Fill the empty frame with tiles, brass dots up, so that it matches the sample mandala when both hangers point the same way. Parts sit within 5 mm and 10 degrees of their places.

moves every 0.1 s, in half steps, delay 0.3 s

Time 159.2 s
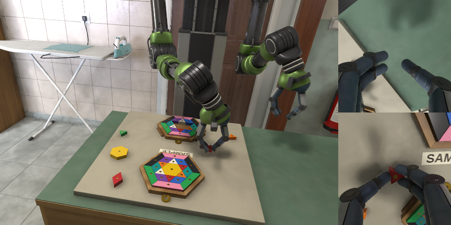C527 R539605405500600500401500512008t500486646i512509647m488511647e496556490 L602583424500600500572501431021t500520645i512481647m488482647e594565514

R445486633520552469500t500506498
R446494637524554470500t500507498i500494498m500495498
R447502632527552472500
R455506614524544476500m500494498
R465506585519532482500
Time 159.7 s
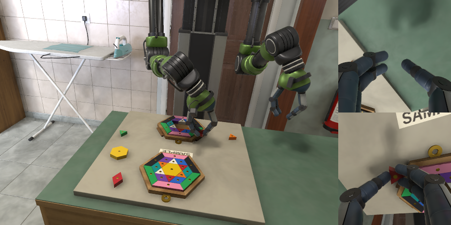C527 R532601422515599506407512535007t500486646i512509647m488511647e489563508 L602583424499600500572501431021t500520645i512481647m488482647e594565514

R479504554512520489500t500507497
R489502527507510494500t500505498i500496498m500496498
hold
hold
hold
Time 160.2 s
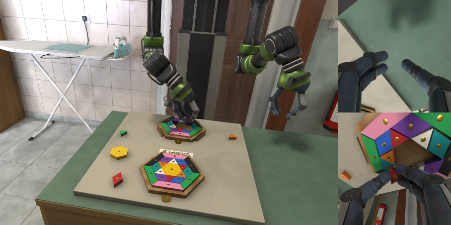C527 R524602444534593513425519563007t500486646i512509647m488511647e484564534 L602582424500600500572501431021t500520645i512481647m488482647e594565513

hold
R499510504500504502500
R499522504500506502500
R499526504
R500522502
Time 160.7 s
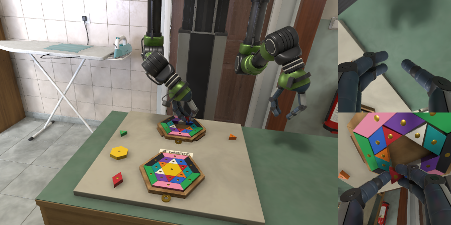C527 R524602445535593514426518564008t500486646i512510647m488512646e484564534 L602583424500600500572501431021t500520645i512481647m488482647e594565513

R500512500500502500500
hold
hold
hold
R500500502t500504499i500497499m500496499
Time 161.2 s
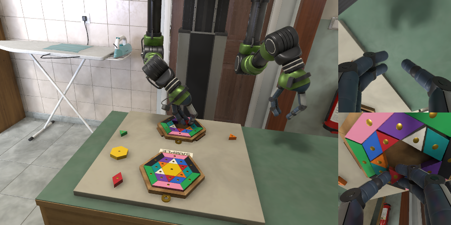C527 R524606445535593513427518566008t500486646i512510647m488512646e484564535 L602583424500600500572501431021t500520645i512481647m488482647e594565513

R500502502t500501500i500499500m500499500
Rt500499500i500501500m500501500
R500502502t500498500i500502500m500502500
R502500500t500497500i500503500m500503500
R506498499t500496500i500505500m500504500
R512496497t500494500i500509500m500506500
R516496497t500497499i500508499m500506499
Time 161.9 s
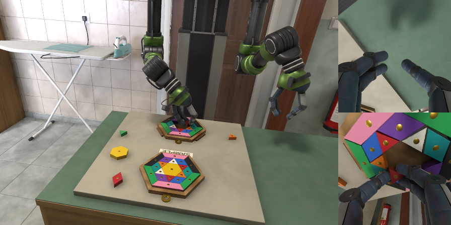C527 R524607445535593513427518566012t500484646i512512647m488514647e484564535 L602583424500600500572501431021t500520645i512481647m488482647e594565513

R518498498t500499500i500507499m500505500
R515498501t500501500i500501500m500501500
R511500504i500499500m500499500
R505498505i500498500
R503494503
